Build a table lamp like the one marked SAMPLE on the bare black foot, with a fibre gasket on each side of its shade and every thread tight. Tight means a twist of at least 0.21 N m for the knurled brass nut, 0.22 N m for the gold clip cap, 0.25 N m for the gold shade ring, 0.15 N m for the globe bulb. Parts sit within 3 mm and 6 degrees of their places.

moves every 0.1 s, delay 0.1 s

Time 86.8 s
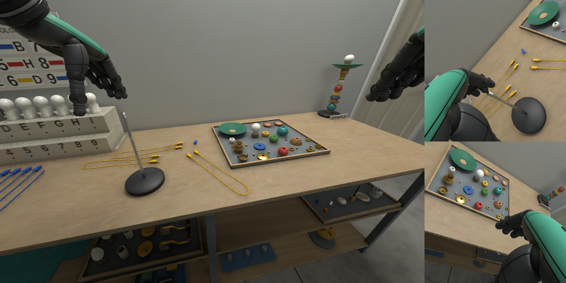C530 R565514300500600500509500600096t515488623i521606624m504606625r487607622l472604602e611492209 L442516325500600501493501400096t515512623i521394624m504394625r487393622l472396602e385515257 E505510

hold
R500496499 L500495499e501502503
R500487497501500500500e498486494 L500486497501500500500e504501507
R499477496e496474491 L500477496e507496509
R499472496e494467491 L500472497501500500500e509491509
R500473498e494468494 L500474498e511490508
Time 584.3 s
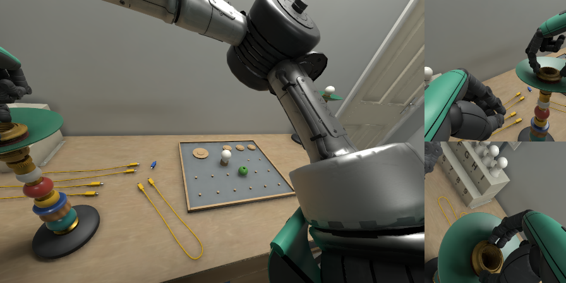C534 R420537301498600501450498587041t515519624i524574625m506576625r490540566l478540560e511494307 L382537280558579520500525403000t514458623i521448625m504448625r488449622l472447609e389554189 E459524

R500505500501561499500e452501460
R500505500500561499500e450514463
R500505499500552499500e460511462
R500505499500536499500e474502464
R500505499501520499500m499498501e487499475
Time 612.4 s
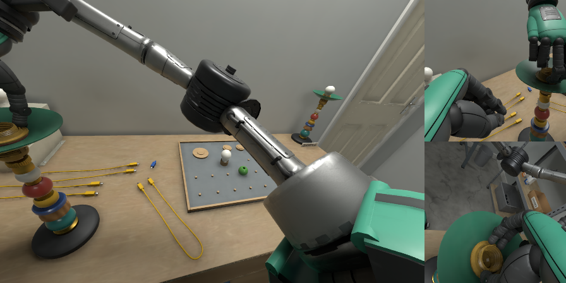C534 R420539301498600499468498405038t514519624i524573625m506573624r490540566l479539559e501519314 L382536279558579520500525403000t514457624i522448626m504448625r488449622l472447609e389554189 E459524

hold
Rr500500497l501500497
Rm500499500r500500497
hold
R499511501499502499500r500501498l500501498
R499511500499511499500
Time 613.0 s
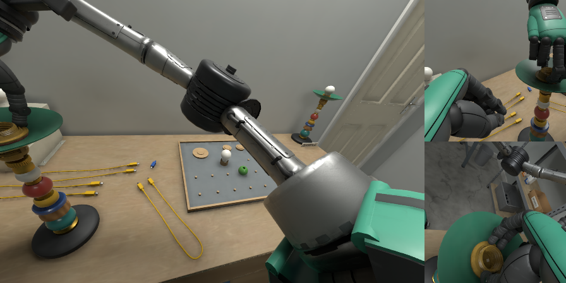C534 R420539301498600499467499406038t513519624i524572625m506572624r490540561l479539555e502519314 L382537279558579520500525403000t514457624i522448626m504448625r488449622l472447609e389554189 E459524

R499511500499521499500
R499511501499526499500r499501498l500501499
R499511501499528499500e526501515
R499511501499528499500e526500513
R499511501499528499500e523497510
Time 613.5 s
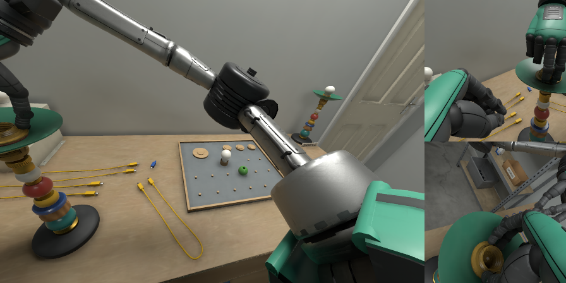C534 R420539301498600500433498426038t512520624i524572625m506572624r490541559l478541553e511519320 L382537280558579521500525403000t514457624i522448626m504448625r488449622l472447609e389554189 E459524

R499511501499528499500e522496508
R499511500499528499500e520495506
R499512500499528499500e518493504
R499512500499527499500e515488502
R499512501500527499500
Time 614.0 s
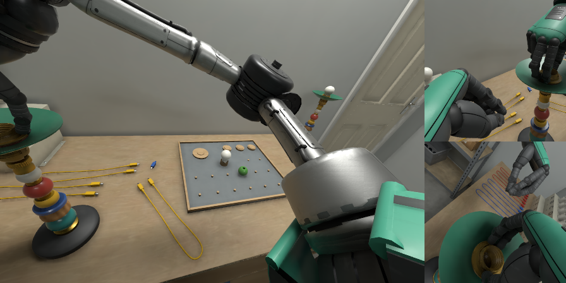C534 R420539301497600500405497467038t512519624i524572625m506573624r490541558l478541553e522515323 L382537280558579521500525403000t514457624i522448626m504448625r488449622l472447609e389554189 E459524

R500512501500528499500
R500512501500528498500
R500512501499528498500
R499512501500528498500
R500513501500528498500e494483490
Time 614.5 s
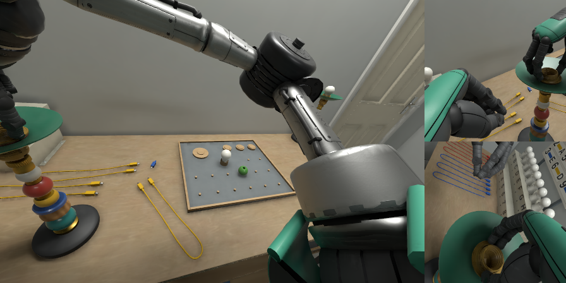C534 R420538301496600501402496522038t512520624i524573625m506573624r490541558l478541553e526505321 L382536279558579521500525403000t514457624i522448626m504448625r488449622l472447609e389554189 E459524

R500513500500528498500t503508499m500497500r500501498l500500499
R500513500500528498500
R500513501499528498500
R499513501499528498500i499496499r500501499l500501499
R499513500499528497500e482488484
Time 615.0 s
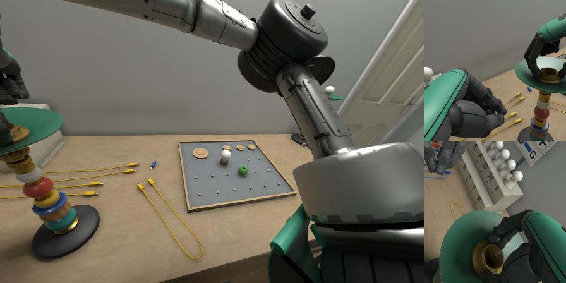C534 R420539301496600501422496562038t513521624i524574625m506573624r490542557l478541552e522498316 L382537280558579520500525403000t514457624i522448626m504448625r488449622l472447609e389554189 E459524

R499513500499528497500
R500513500500528498500
R500513500500527498500
R500513500499527498500
R500513500499528498500
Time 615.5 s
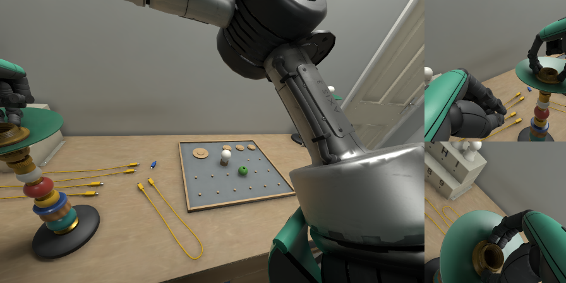C534 R420539301498600502461497592038t513521624i524574625m506574624r490543556l478542552e512492307 L382537280558579521500525403000t514457624i522448626m504448625r488449622l472447609e389554189 E459524

R500513500499528499500e477500482
R500513500499528499500e477502482
R500513500499527498500e476506483
R499512500499527498500e475513487
R499512500500527499500e474520492
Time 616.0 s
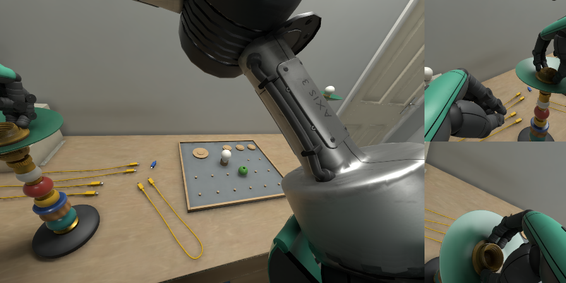C534 R420538301499600502511498599038t514521624i524574625m506573624r490543556l478542552e501492297 L382537280558579521500525403000t514457624i522448626m504448625r488449622l472447609e389554189 E459524

R499512500500527499500e476520491
R499513500499528499500e478511482
R499513500499526498500e482503475
R499513499499516498500e489502483
R499513499500506499500e496502494
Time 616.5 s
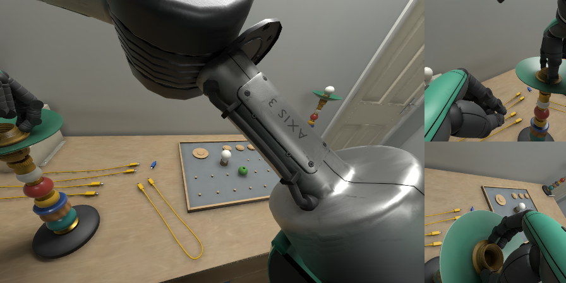C533 R420539301500600502555499583038t514521624i524574625m506573624r490543556l478542552e490497288 L382537280558579521500525403000t514457624i522448626m504448625r488449622l472447609e389554189 E459524

hold
hold
R499511500499498499500
R499502500499491498500t501506500m500498501e505501508
R499493500500481498500i499496500e511499515
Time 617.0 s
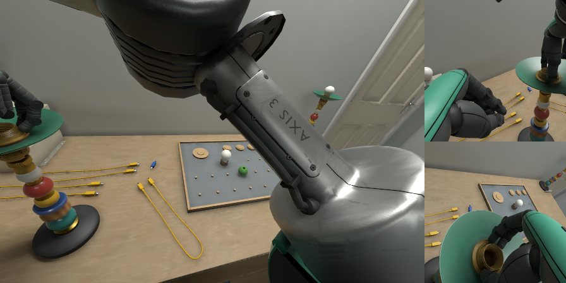C534 R420538301500600501553499585038t515521624i524575625m506573624r490543556l478542552e491496287 L382537280558579521500525403000t514457624i522448626m504448625r488449622l472447609e389554189 E459524

R500491500500464500500t500504500r500500501l501499501e525493528
R501494500500449501500r500499502e541483533
R502497500500441500500t499498500i500501500m500499500r500498504l501498503e546486535
R502499500500440500500i500501500r500498505l501499504
R501500500499440500500r500499505l501499504
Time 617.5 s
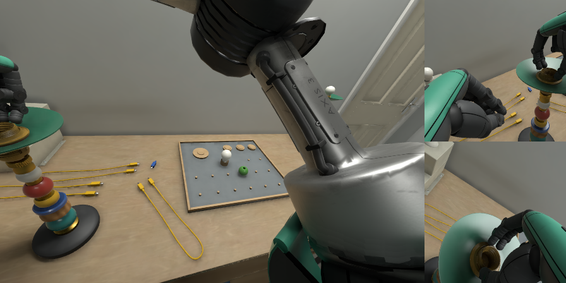C534 R420536301500600502467498594035t515522624i523572625m506572625r490541560l479540555e509492304 L382536279558579521500525403000t514457624i522448626m504448625r488449622l472447609e389554189 E459524

R500500500499439500500t500498500i500502500m500502500l500499503
R500500500499439500500t500498500m500503500r500500502l500500502e535528535
R500500500499451501500m500502500r500500502l500500502
R500499501499475501500r500500502
R500500501r500500502
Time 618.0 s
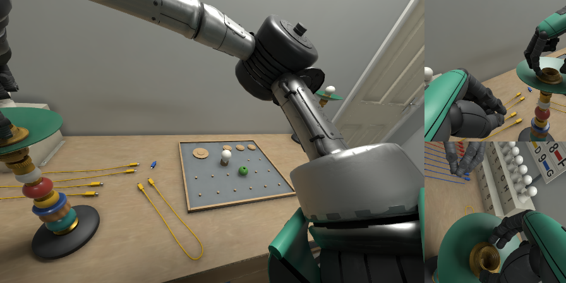C534 R420536300498600501406498535039t515520624i523574625m506574625r490541564l478540558e523502318 L382537280558579520500525403000t514457624i522448626m504448625r488449622l472447609e389554189 E459524

Rl500500501
R500500499500500500500
R500499500500496500500
R500499500500488500500
R500500501499476500500
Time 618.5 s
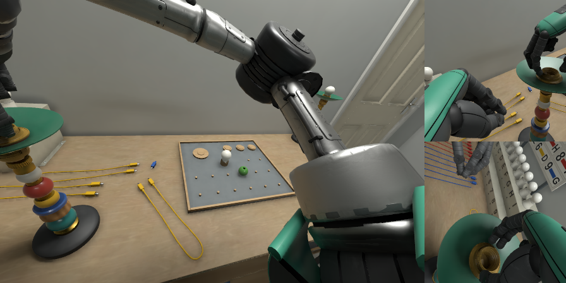C534 R420536301498600501403498526040t515519624i523574625m506574625r490541566l478539559e524505320 L382537280558579520500525403000t514457624i522448626m504448625r488449622l472447609e389554189 E459524

R501500500499460499500
R501500500499449500500e490528508
R500500501499443500500
R499499500499441500500
R499499500499441500500e455513483
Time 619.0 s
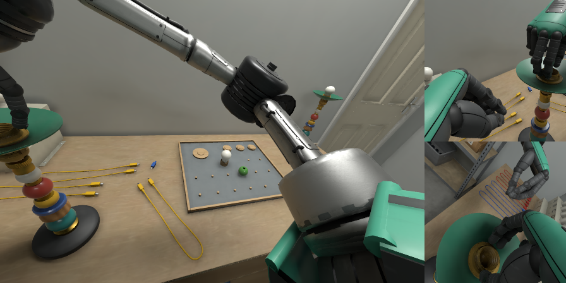C534 R421536301499600500414499449040t515519624i523574625m506574625r490541566l478539559e520516322 L382537280558579520500525403000t514457624i522448626m504448625r488449622l472447609e389554189 E459524

R499500499499447500500
R500502499499462500500 L500499499
R501503499500477500500
R501501500500489500500
R501500500500497499500
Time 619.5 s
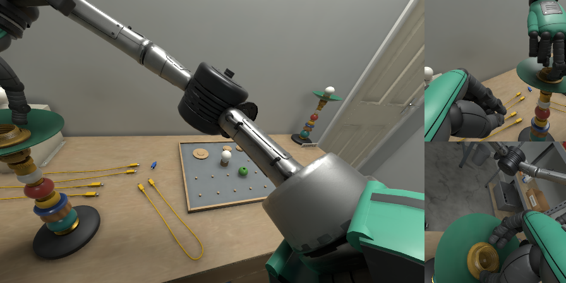C534 R420537301499600498468498405040t515519624i523574625m506574625r490541566l478539559e501520314 L382537280558579520500525403000t514457624i522448626m504448625r488449622l472447609e389554189 E459524

hold
R500500499
R500501499t500502500i500499500m500498500
R500508500t500503500
R500515500t501508499i500497500m500497499r500500498l501500498
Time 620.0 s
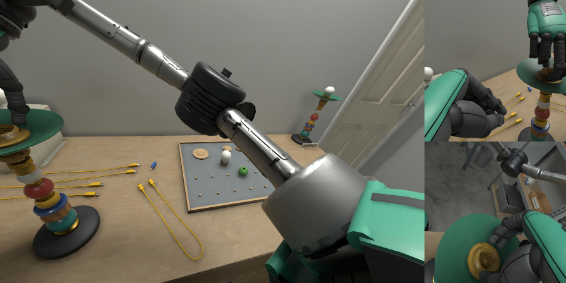C533 R420539301500600498468498405038t515520624i523573625m506573625r490541566l478539559e500520313 L382537280558579520500525403000t514457624i522448626m504448625r488449622l472447609e389554189 E459524

R500513500m500497499r500500497
Rm500498500l501500497
Rr500500497
R499509500m500499500r500500497l500500498
Rl500500498
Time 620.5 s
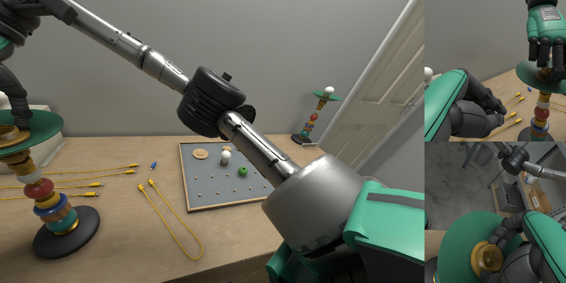C533 R420540301499600499468498405037t514520624i523572625m506572625r490541562l479540556e500521314 L382537280558579520500525403000t514457624i522448626m504448625r488449622l472447609e389554189 E459524

Rr500501497l500500498
hold
R499509500500506499500l500501499e508502507
R499509500500516499500e520503514
R499509500499524500500
R499509500499527500500
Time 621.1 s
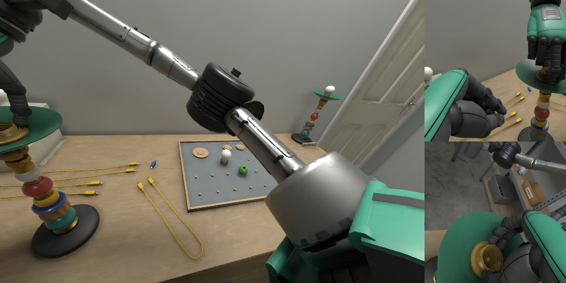C534 R420539301499600499454499411037t513520624i523572625m506572625r490541559l478540554e504520316 L382536279558579520500525403000t514457624i522448626m504448625r488449622l472447609e389554189 E459524

R500509500500528499500
R499510500500528499500
R499510500500528499500
R500510500500528499500e522494507
R500510500500528499500e521491505
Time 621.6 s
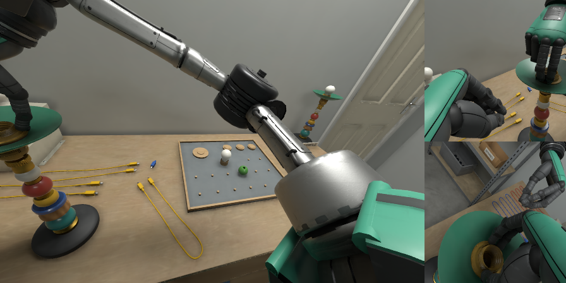C534 R420539301498600500417498445037t513520624i523572625m506572625r490541559l478541554e516519323 L382536279558579520500525403000t514457624i522448626m504448625r488449622l472447609e389554189 E459524

R499510500500527499500e518490503
R499511500500527499500e513489501
R499511500500528499500
R500511500500528498500 L499500501
R500511500500528498500
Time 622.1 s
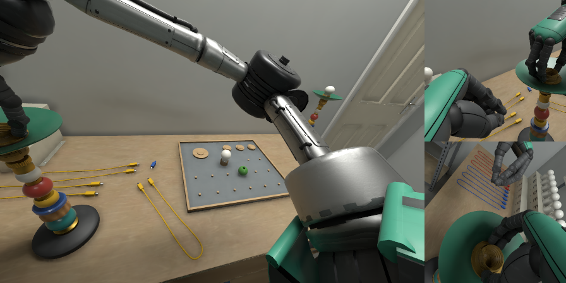C534 R420539301496600500400496491037t513521624i524573625m506572625r490541559l478541554e524513323 L382536279558579520500525403000t514457624i522448626m504448625r488449622l472447609e389554189 E459524

R499511500500528498500
R499511501500528498500
R500511501500524498500e495486492
R500511501500517498500
R500511501500512498500
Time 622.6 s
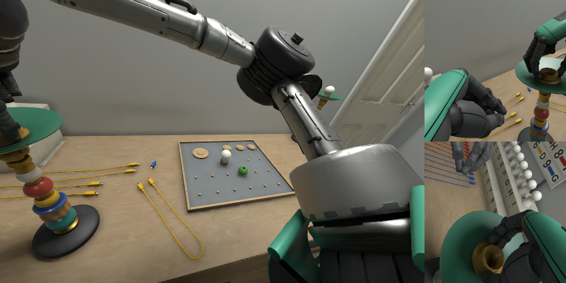C534 R420539301496600501407496536037t511521624i524573625m506573625r490541559l478541554e524505320 L382536280558579521500525403000t514457624i522448626m504448625r488449622l472447609e389554189 E459524

R500511502500510498500
R499501502500498500500
hold
R499501501
Rt502506500i500499500l500500499
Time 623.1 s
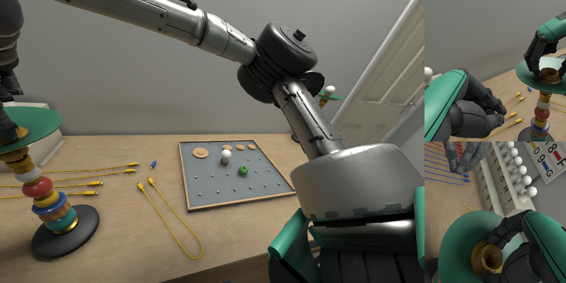C534 R420538301496600501408496539036t513521624i524572625m506572625r490541559l478541554e524504319 L382536279558579520500525403000t514457624i522448626m504448625r488449622l472447609e389554189 E459524

Rt501507499m500499500
Rt501506499r500501499
R499506500499506499500t502505499
R498511500499513498500t501503500i500501500m500500499
R498513500500518497500m500501500r500499501l501500501
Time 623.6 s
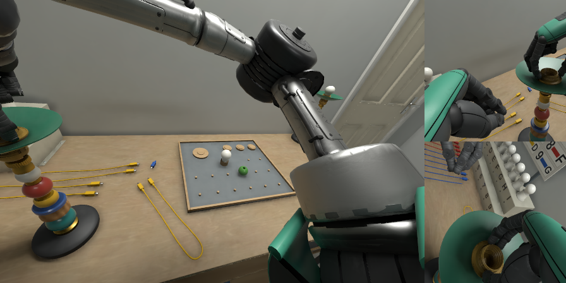C534 R420538301496600501410496544036t510521624i524572625m506573625r490542558l478541553e523503319 L382536279558579520500525403000t514457624i522448626m504448625r488449622l472447609e389554189 E459524

R499514501500519498500t504503500m500499500r500499502l501500502
R500513502500515498500t506506500i499500501m500497500
Rt507507500r500501500l500501500
R500513503499503497500r500501499l500500499
Ri499501500
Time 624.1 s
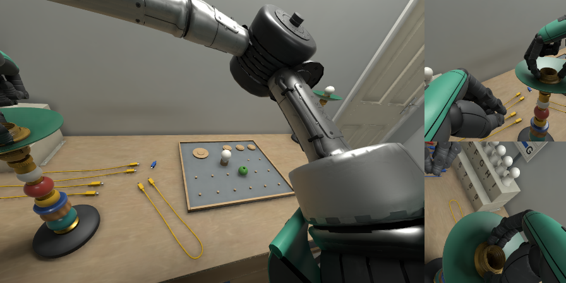C534 R420539300497600502422496562036t509521624i525570625m507574625r490542560l479541554e520500316 L382537280558579521500525403000t514457624i522448626m504448625r488449622l472447609e389554190 E459524

Rt507505500r500500499l500500499
R500513503499503497500t506504500i499502501m500498500
R500513503499508498500i499502501e495497496
R501513503499512498500m499498500l500500501
R501513502500514497500r500500501
R500513502500513497500t507505500
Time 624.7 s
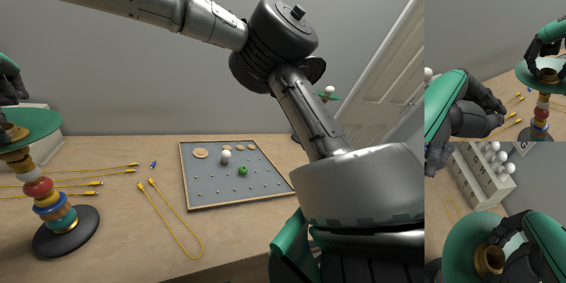C534 R420539301497600501429497571036t509521624i525571624m507574625r490542559l478541553e517498314 L382536280558579521500525403000t514457624i522448626m504448625r488449622l472447609e389554190 E459524

R501513503499509498500i499501501
Rt507505500m500497500r499500499l501500499
hold
hold
R501507503t506504500
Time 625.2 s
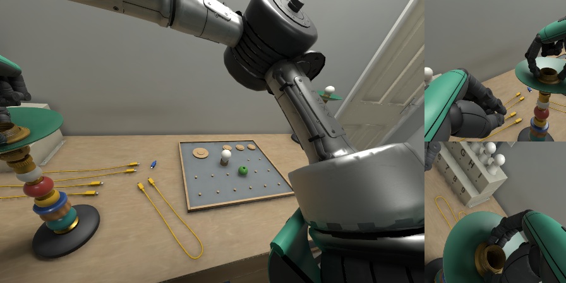C534 R420539300497600502436496577036t508521624i525570625m507575625r490542559l479541553e516497313 L382536279558579521500525403000t514457624i522448626m504448625r488449622l472447609e389554190 E459524

R501500503499501497500t502502500i499501500m500499500
R501495503t499500500i500500499m499500500
R501491502t497499500i500501500m500502500
R501491500t498498500i501502500m500503500
Rm500501500
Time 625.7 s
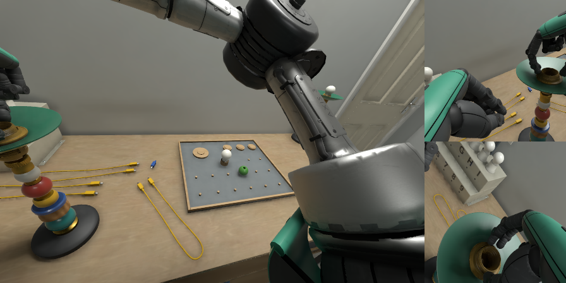C534 R420536300499600501436499577039t508520624i525572625m507576625r490542558l479541553e516496311 L382536279558579520500525403000t514457624i522448626m504448625r488449622l472447609e389553189 E459524

Rt502498500i500503500r500500502l500499502
Rt504499500r500500503
Rt505499500i499502500r500500504l501498503
Rl501498503
Rt503500500i499501500r500500502
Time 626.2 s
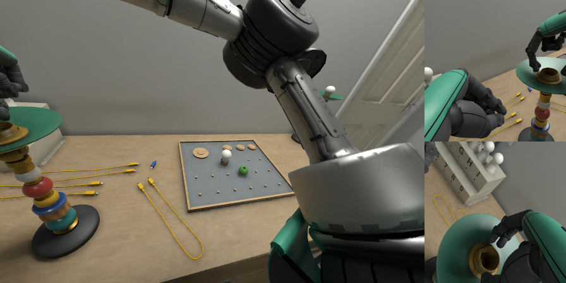C534 R420536300499600501436499577043t513518624i524575625m507576625r490542562l479539556e516496311 L382536279558579520500525403000t514457624i522448626m504448625r488449622l472447609e389554189 E459524

Rr500500502l500500502
Ri500501500
Ri500500501r500500502
Rr500499501l500500501
Rr500499501
Rr500499501 Lt501498499
hold
R500500500l501501501 Lt501497499
R501496501t500496500i500504499m500504500
R506485504t500492500i500508499m500508500 Lt501497499
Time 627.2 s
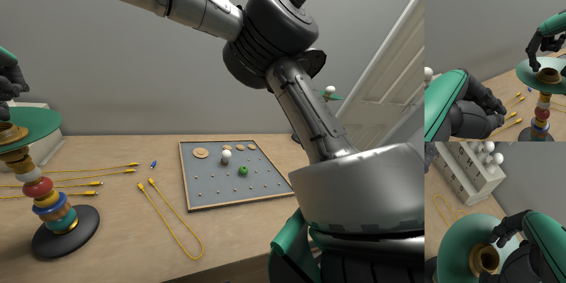C534 R420536301499600501436499577043t515518624i524576626m507576625r490540566l479539559e516496311 L382536279558579520500525403000t514457624i522449626m504448625r488449622l472447609e389554189 E459524

R515479511500499500500i500508500e517493503
R529488521500497500500e532498512
R540501528500496500500e544508520
R545509532500496500500e549514521
R544510533500497499500e549516517
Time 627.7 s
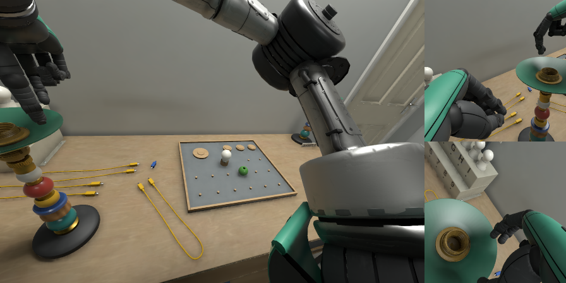C534 R434531310499600501433498575059t515510624i524584625m507584625r490540566l479539560e528496316 L382537279558579520500525403000t514457624i522449626m504448625r488449622l472447609e389554189 E459524

R544509532500497499500e549518513
R544510531500496499500e549522510
R543509531500496499500e548521505
R543509532499496499500e546521501
R543508532499496500500
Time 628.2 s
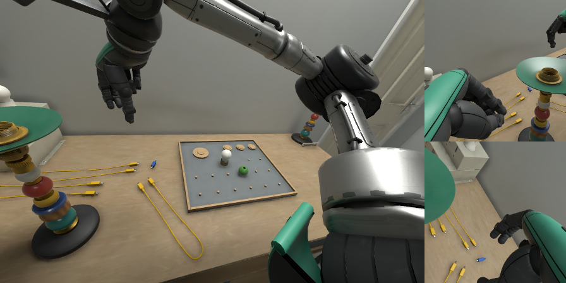C534 R457537327499600501428499570059t515510624i524584625m507584625r490540566l479539560e555506323 L382536279558579520500525403000t514457624i522449626m504448625r488449622l472447609e389553189 E459524

R544508531500496500500
R544509531500497499500
R543509532500497499500
R543509532500496499500
R544510531500496499500
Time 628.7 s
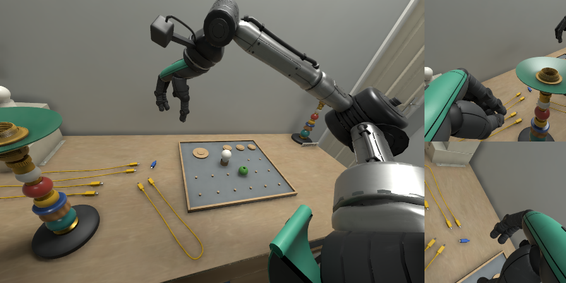C534 R481542345499600501424499565059t515510624i524584625m507584625r490540566l479539560e578520320 L382537279558579520500525403000t514457624i522449626m504448625r488449622l472447609e389554189 E459524

R544509531500496500500
R543509532500496500500
R543509532499496500500
R543511531499497499500
R542515530500497500500
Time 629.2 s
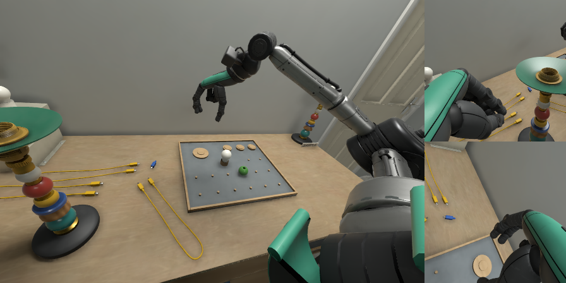C534 R505547362499600500419500559059t515510624i524584625m507584625r490540566l479539560e592530312 L382537279558579520500525403000t514457624i522449626m504448625r488449622l472447609e389554189 E459524

R539521529500497500500
R535529526500497500500
R530537523500497500500
R524544518e508510489
R518549513501499500500e507510491
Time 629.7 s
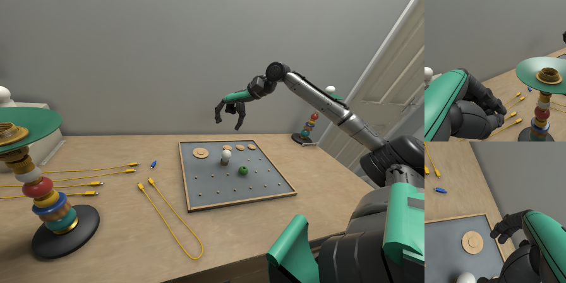C534 R525565376500600500416500555059t515510624i524584625m507584625r490540566l479539560e600536304 L382536279558579520500525403000t514457624i522449626m504448625r488449622l472447609e389554189 E459524

R512552509501499500500e505509493
R509549507500499500500e503506496 Le501500500
R507542505
R505529504
R503517501
